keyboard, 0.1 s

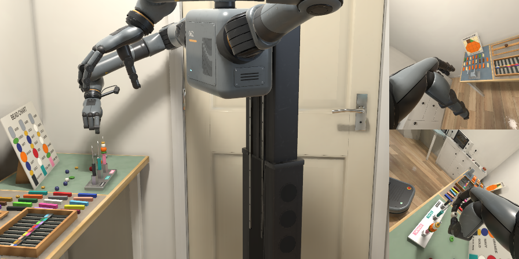R -380 466 1907, 1 100 -6, -1 -6 -100, 4, tips 17 30 107, 25 57 109, 6 44 65, -13 41 58. L -192 169 1156, -6 100 -1, 93 6 38, 96, tips 17 13 122, 29 -106 123, 6 -107 125, -18 -107 121. Base. Camera 639, -1 23 97, 100 2 0

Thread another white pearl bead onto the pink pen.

R> d3 w3 x4
